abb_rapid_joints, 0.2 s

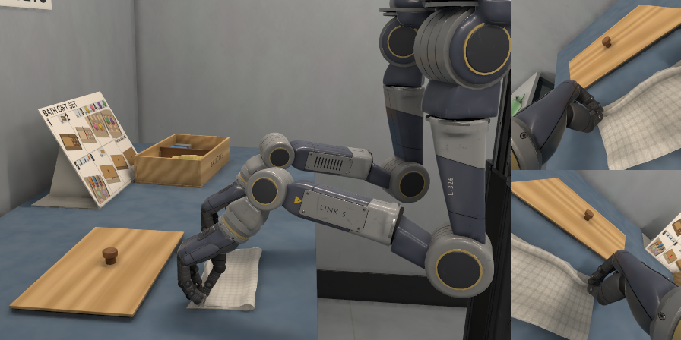R joints 18 0 -34 99 -8 -61 18, 463 -105 26, 3 5 -100, 100 2 4, 0, tips 16 33 123, 21 46 124, 6 48 126, -13 47 122, -28 49 109. L joints 16 -2 -32 101 -10 -61 19, 458 112 26, 4 -5 -100, -100 -2 -4, 0, tips 15 -39 123, 22 -49 125, 6 -47 125, -13 -47 122, -27 -49 109. Torso joints 637. Base. Camera 286 958 475, 9 -96 -26, -100 -10 2
T_ROB_R: MoveAbsJ [17.9,0.2,-34.2,99.5,-8.1,-61.3,17.6], vmax, fine, tool0;
T_ROB_R: g_MoveTo 0.0;
T_ROB_R: Set_thumb [16.1,32.5,123.5];
T_ROB_R: Set_index [21.4,45.6,124.0];
T_ROB_R: Set_middle [6.3,47.7,125.7];
T_ROB_R: Set_ring [-12.5,47.1,121.8];
T_ROB_R: Set_little [-28.0,49.2,108.8];
T_ROB_L: MoveAbsJ [16.1,-1.5,-31.6,100.7,-9.9,-61.1,19.1], vmax, fine, tool0;
T_ROB_L: g_MoveTo 0.0;
T_ROB_L: Set_thumb [15.3,-38.5,122.8];
T_ROB_L: Set_index [21.5,-48.9,125.2];
T_ROB_L: Set_middle [5.8,-46.5,125.2];
T_ROB_L: Set_ring [-12.7,-47.2,121.8];
T_ROB_L: Set_little [-27.3,-49.4,109.4];
Set_torso [636.8];
Set_base [0.0,0.0,0.0];

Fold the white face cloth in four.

T_ROB_R: MoveAbsJ [17.8,0.2,-34.2,99.4,-8.1,-61.2,17.6], vmax, fine, tool0;
T_ROB_R: Set_thumb [15.7,37.6,122.5];
T_ROB_R: Set_index [21.3,57.1,125.5];
T_ROB_R: Set_middle [4.6,55.7,124.7];
T_ROB_R: Set_ring [-13.0,60.8,122.8];
T_ROB_R: Set_little [-28.5,61.4,109.8];
T_ROB_L: Set_thumb [15.7,-38.1,122.3];
T_ROB_L: Set_index [20.8,-57.5,125.2];
T_ROB_L: Set_middle [4.2,-57.6,124.6];
T_ROB_L: Set_ring [-13.2,-60.9,122.8];
T_ROB_L: Set_little [-28.4,-62.6,110.4];
